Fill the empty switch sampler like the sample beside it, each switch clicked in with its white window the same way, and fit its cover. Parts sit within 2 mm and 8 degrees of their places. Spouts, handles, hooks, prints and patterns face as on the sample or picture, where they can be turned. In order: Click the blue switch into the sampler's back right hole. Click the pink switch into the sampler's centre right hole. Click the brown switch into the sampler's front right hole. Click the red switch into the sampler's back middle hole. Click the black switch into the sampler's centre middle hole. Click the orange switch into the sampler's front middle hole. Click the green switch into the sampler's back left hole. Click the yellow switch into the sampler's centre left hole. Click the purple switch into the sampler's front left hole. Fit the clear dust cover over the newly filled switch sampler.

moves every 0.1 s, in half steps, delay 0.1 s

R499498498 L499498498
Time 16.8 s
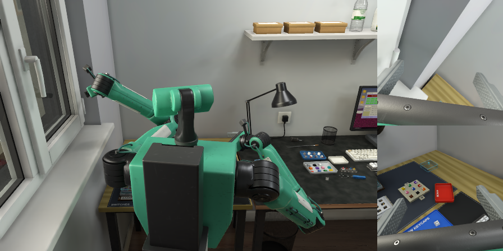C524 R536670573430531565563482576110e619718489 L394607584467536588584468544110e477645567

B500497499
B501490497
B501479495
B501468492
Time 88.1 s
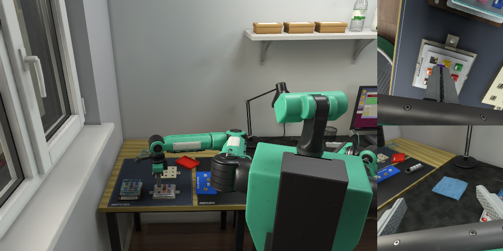C524 R645670546442531575574482565110e714718449 L461716547500600500491500600003e552666563

L501522490500506500500
L500514498
hold
hold
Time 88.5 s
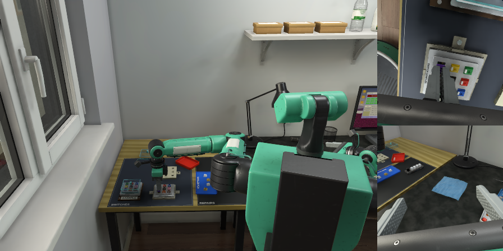C524 R645670546442531575574482565110e714718449 L461720545500600500497500600003e551669562

L498502500
L498508500
L500512500
L500510498
L500508498
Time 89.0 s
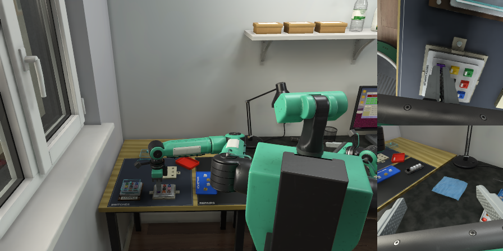C524 R645670546442531575574482565110e714718449 L461722545500600500497500600003e551670562

L500508498
hold
hold
L500512498
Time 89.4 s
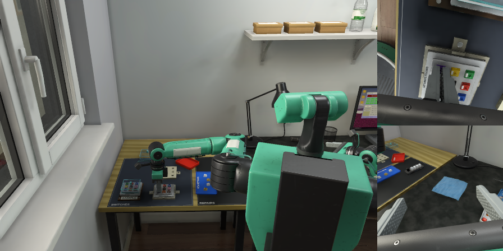C524 R645670546441531575574482565110e714718449 L461723545500600500497500600003e552670562

L500520498
L500526498
L500530498
L500534498
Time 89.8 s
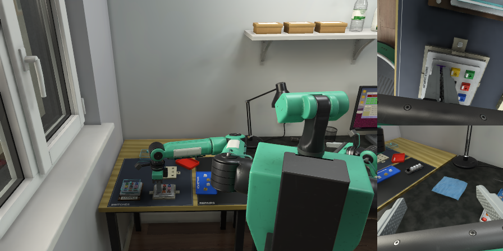C524 R645670546441531575574482565110e714718449 L461723545499600501497499600003e551671562

L500532498
L500518498
L500504498
L500500498
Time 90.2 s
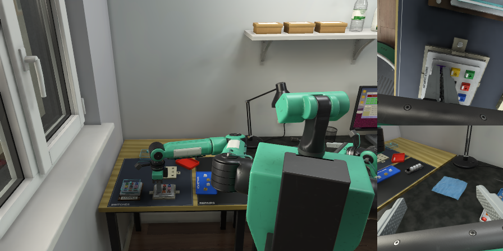C524 R645670546441531575574482565110e714718449 L461723545500600500497500600003e552670562

hold
hold
hold
L500498498
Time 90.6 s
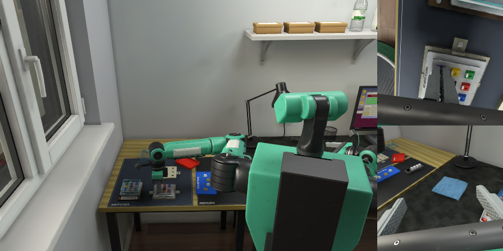C524 R645670546441531575574482565110e714718449 L461723545500600500497500600003e552670562

L500498498500500500510
L500498498500500500507
hold
L500488498
